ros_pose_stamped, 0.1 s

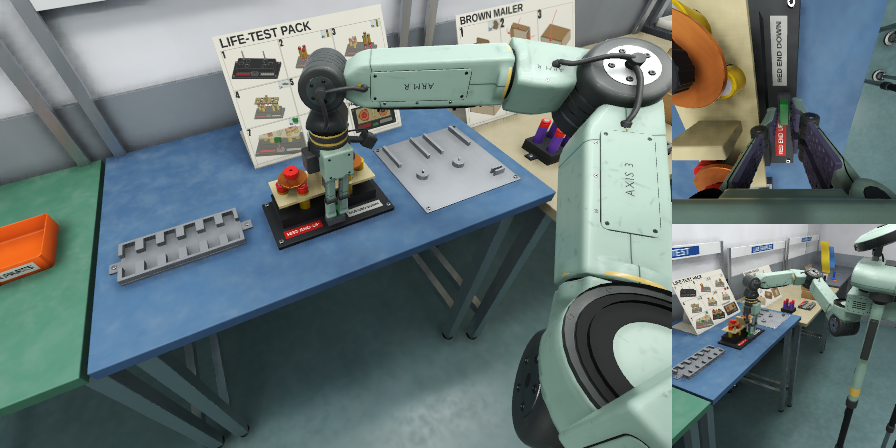R 682 75 56, 0 1 -100, -100 1 0, 16. Base. Camera 236 232 517, 63 -22 -74, -39 -92 -5
pose: {position: {x: 0.6819, y: 0.0745, z: 0.0559}, orientation: {x: -0.705, y: 0.710, z: 0.004, w: 0.001}}
gripper: {position: 0.0161}
base: {forward: 0.0000, left: 0.0000, turn_left: 0.000}

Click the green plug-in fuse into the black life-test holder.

pose: {position: {x: 0.6783, y: 0.0741, z: 0.0769}, orientation: {x: -0.704, y: 0.710, z: 0.003, w: 0.001}}
base: {forward: 0.0000, left: 0.0001, turn_left: 0.000}
